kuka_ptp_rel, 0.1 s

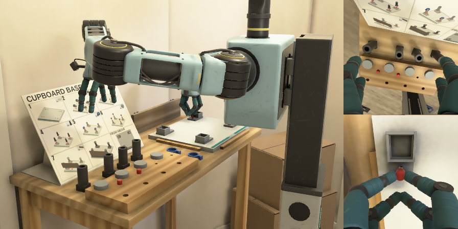R joints 77 82 -92 86 -91 75 15, 433 -510 28, 0 0 -100, -98 18 0, 8, tips 18 -12 130, 19 11 130, -19 4 130, -19 -5 130. L joints 97 31 -85 86 -84 99 -35, 514 122 208, 0 0 -100, 0 -100 0, 112, tips 19 66 131, 19 -66 131, -19 -66 131, -19 66 131. Torso joints 737. Base. Camera -163 1160 512, 37 -89 -27, -92 -38 0

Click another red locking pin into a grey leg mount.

R: PTP_REL {A1 -0.01, A2 -0.07, A3 0.03, A4 -0.16, A5 0.03, A6 0.03, A7 -0.09}
R: GRIP(0.0)
R: SET_thumb({thumb_x -0.6, thumb_y -5.0, thumb_z 3.0})
R: SET_index({index_x 0.0, index_y 7.0, index_z 6.0})
R: SET_middle({middle_x 0.0, middle_y 6.0, middle_z 7.0})
R: SET_ring({ring_x 0.0, ring_y -6.0, ring_z 7.0})
L: PTP_REL {A1 0.00, A2 -0.06, A3 -0.01, A4 -0.07, A5 -0.01, A6 0.00, A7 -0.01}
